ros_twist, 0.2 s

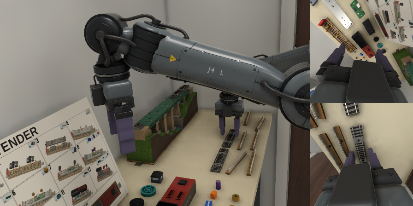R 314 -303 30, 0 0 -100, 99 -14 0, 43. L 489 262 265, 0 0 -100, 57 -82 0, 94. Base. Camera 237 782 516, 30 -90 -31, -95 -29 -9

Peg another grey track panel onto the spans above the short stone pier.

right_twist: {linear: {x: 0.000, y: -0.003, z: -0.050}, angular: {x: 0.00, y: 0.00, z: -0.04}}
right_gripper: {position: 0.043}
left_twist: {linear: {x: 0.000, y: 0.000, z: 0.000}, angular: {x: 0.00, y: 0.00, z: 0.00}}
left_gripper: {position: 0.094}
cmd_vel: {linear: {x: 0.000, y: 0.000}, angular: {z: 0.00}}
